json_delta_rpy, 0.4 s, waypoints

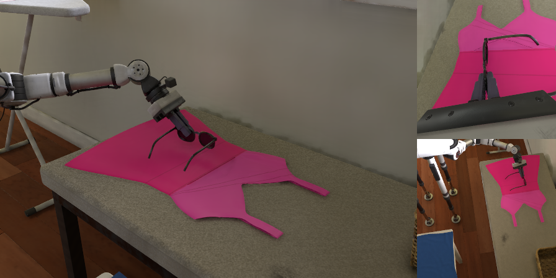R 790 -108 576, 18 -70 -69, -97 -24 -1, 6. Camera -39 -932 1140, 66 60 -45, 67 -74 0

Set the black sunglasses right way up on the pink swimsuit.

{"arm": {"position": {"x": 0.1, "y": 22.6, "z": -32.1}, "rotation": {"roll": 0.4, "pitch": 0.3, "yaw": 0.0}, "grip": 0.05}}
